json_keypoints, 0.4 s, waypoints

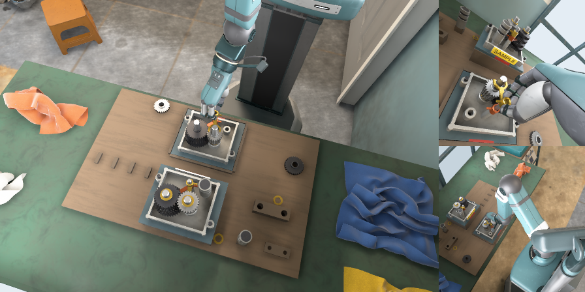R 471 -71 145, 5 3 -100, 96 -27 4, 9, tips 15 34 124, 24 59 125, 7 56 125. Base. Camera 864 81 858, -38 -13 -92, -38 93 3
{"arm": {"points": [464.8, -75.3, 264.9, 457.0, -67.3, 144.6, 484.9, -75.1, 145.7], "thumb": [14.9, 33.8, 123.5], "index": [24.0, 59.5, 125.3], "middle": [6.5, 56.0, 124.6]}, "base": [0.0, 0.0, 0.000]}

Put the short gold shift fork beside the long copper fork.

{"arm": {"points": [464.8, -75.3, 261.8, 461.4, -68.5, 141.7, 480.6, -73.8, 142.5], "thumb": [16.2, 44.5, 120.3], "index": [22.5, 51.9, 122.6], "middle": [6.1, 52.7, 122.8]}}
